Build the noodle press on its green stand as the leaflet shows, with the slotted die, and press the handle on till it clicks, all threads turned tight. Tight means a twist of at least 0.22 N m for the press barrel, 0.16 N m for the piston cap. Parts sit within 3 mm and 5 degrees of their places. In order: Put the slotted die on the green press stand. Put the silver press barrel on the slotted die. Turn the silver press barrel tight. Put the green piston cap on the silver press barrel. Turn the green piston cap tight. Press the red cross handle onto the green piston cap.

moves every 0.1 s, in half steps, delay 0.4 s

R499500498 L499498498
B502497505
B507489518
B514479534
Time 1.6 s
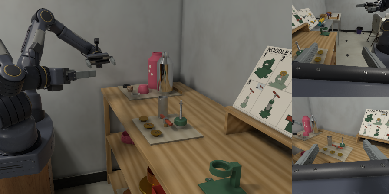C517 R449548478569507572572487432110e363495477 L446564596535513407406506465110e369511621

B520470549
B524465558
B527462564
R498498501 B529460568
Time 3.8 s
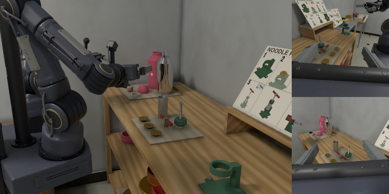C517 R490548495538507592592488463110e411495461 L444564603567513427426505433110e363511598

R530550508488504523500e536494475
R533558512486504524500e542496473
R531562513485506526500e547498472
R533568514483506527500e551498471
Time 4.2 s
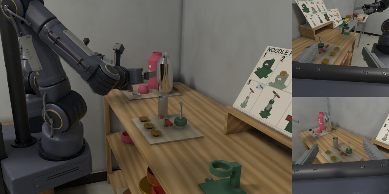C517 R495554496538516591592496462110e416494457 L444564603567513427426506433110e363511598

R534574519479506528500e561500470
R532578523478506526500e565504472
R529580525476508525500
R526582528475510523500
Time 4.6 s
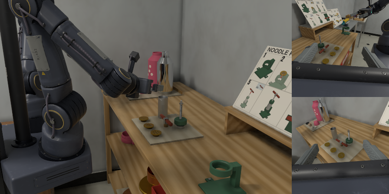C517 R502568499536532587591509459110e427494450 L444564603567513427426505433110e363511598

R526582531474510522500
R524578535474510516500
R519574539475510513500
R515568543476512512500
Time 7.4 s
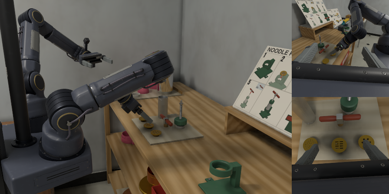C517 R499618557564573523534500406110e509546489 L444564603567513427426505433110e363511598

hold
hold
hold
R500496497
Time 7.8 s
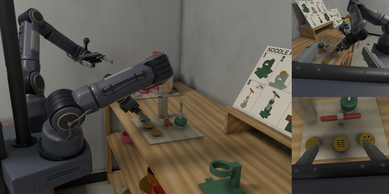C517 R498617557566572522532500405110e509547491 L444564603567513427426505433110e363511598

R499496496
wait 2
R500500500500500500460
R503506500500500500460
R506512501500500500460
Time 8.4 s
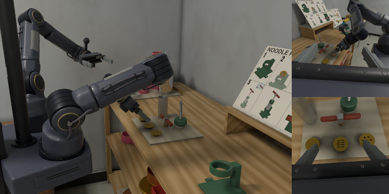C517 R498617557566572522532500405110e509547491 L444564603567513427426505433110e363511598

R510522502
R514532504500500500472
R518540506
R519540505
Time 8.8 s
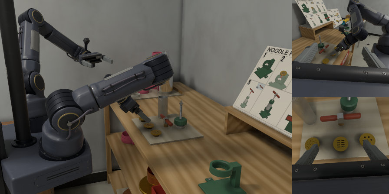C517 R499618557566572522532500405096e509548491 L444564603567513427426505433110e363511598

R515532503
R511520501
hold
R500502500
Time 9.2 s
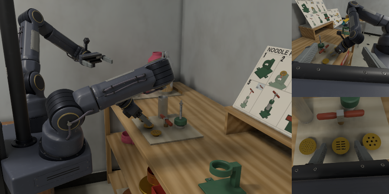C517 R503627559566572522532500405068e511553492 L444564603567513427426505433110e363511598

hold
R499498498500500500472
hold
hold
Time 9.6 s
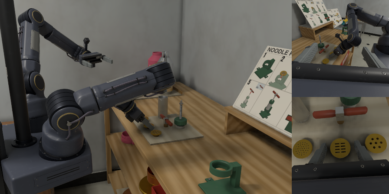C517 R504630559566572522532500405068e511555492 L444564603567513427426505433110e363511598

hold
hold
hold
hold
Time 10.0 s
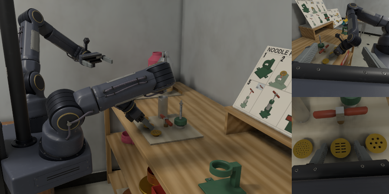C517 R504630560566572522532500405051e511555492 L444564603567513427426505433110e363511598

hold
R500492497500500500490
R501480494
R504464483500500503500
R511448470499500506500e505466446
R520440449498500507500
R529438432496500508500
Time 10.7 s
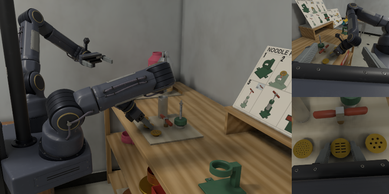C517 R504628559565573522532500405048e511553492 L444564603567513427426505433110e363511598

R541444419498500510500
R550454414498500510500e481454370
R559462412496500508500e472464372
R562470412496500508500e461468381
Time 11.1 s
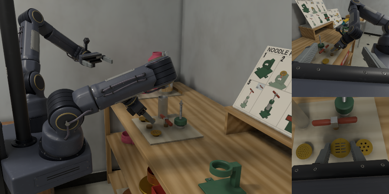C517 R507618551562575521532500405048e511543476 L444564603567513426426505433110e363511598

R562474409498500507500e452470386
R561476405498500504500e443472394
R556480401e436476405
R549484399498502501500e431478414
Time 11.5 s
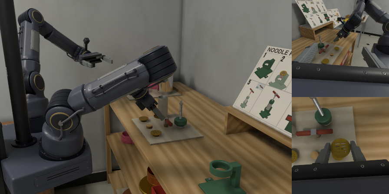C517 R519608533557580519532500405048e505534448 L444564603567513426426505433110e363511598

R542486397e428482422
R541486393e424486425
R533488392500500497500e422490432
R527490392502500496500e419498434
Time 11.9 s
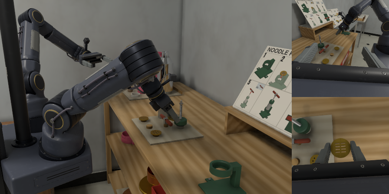C517 R532604512554582518532500405048e491528426 L444564603567513426426505433110e363511598

R520492390502500493500e418508436
R518494391502500493500e424518441
R521496391502500493500e430528444
R525498396502502493500e438538447
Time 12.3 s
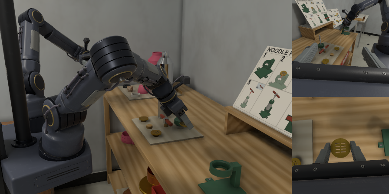C517 R540601489554582518532500405048e473526410 L444564603567513426426505434110e363511598

R531500396502502490500
R535504401504500489500
R535510411502500490500
R531516425501500492500
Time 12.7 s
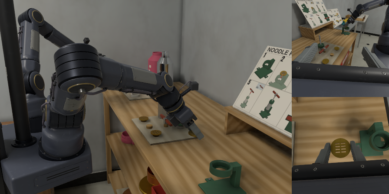C517 R545600466558579520532500405048e458533398 L444564602567513426426505433110e363511598

R522514448502500493500
R512510467
R504504486
hold
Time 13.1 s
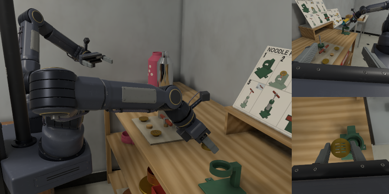C517 R552602446564574522532500405048e451543390 L444564602567513426426505433110e363511598

R498498501499500498500
hold
hold
hold
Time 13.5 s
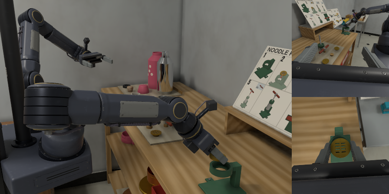C517 R555604440565572522532500405048e450546389 L444564602567513427426505433110e363511598

hold
hold
R498498501
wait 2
R497498500
hold
R500500500
R505504503
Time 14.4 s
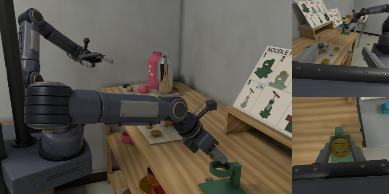C517 R555604440566572522532500405048e450546389 L444564602567513427426505433110e363511598

R511510507
R513516510
R512518508
R507516505
R501514502
R498508501
